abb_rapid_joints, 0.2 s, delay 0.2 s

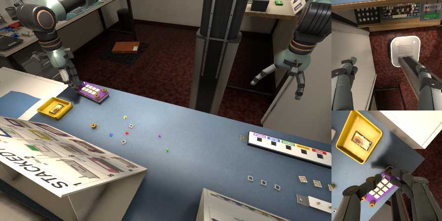R joints -2 40 88 40 -86 140, 407 -471 69, 0 0 -100, -78 -62 0, 20, tips 0 -19 145, 12 18 147, -12 18 147. L joints -46 12 132 9 -85 90, 173 262 62, -1 -1 -100, -13 -99 1, 126, tips 0 75 145, 12 -74 147, -12 -74 147. Torso joints 902. Base. Camera 749 74 471, -61 -27 -75, -37 93 -3
T_ROB_R: MoveAbsJ [-1.7,40.0,87.8,40.1,-86.4,140.2], vmax, fine, tool0;
T_ROB_R: g_MoveTo 19.9;
T_ROB_R: Set_thumb [0.0,-19.1,145.2];
T_ROB_R: Set_index [11.5,17.6,146.7];
T_ROB_R: Set_middle [-11.5,18.1,146.7];
T_ROB_L: MoveAbsJ [-46.2,11.8,131.9,8.6,-85.5,90.3], vmax, fine, tool0;
T_ROB_L: g_MoveTo 126.1;
T_ROB_L: Set_thumb [0.0,75.1,145.4];
T_ROB_L: Set_index [11.5,-74.1,146.5];
T_ROB_L: Set_middle [-11.5,-74.1,146.5];
Set_torso [902.3];
Set_base [0.0,0.0,0.0];

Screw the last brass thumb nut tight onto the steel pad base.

T_ROB_R: MoveAbsJ [2.9,33.8,88.0,33.6,-90.9,97.0], vmax, fine, tool0;
T_ROB_R: g_MoveTo 19.5;
T_ROB_R: Set_thumb [0.0,-18.5,145.1];
T_ROB_R: Set_index [11.5,17.3,146.8];
T_ROB_R: Set_middle [-11.5,18.0,146.8];
Set_base [0.0,0.1,0.0];
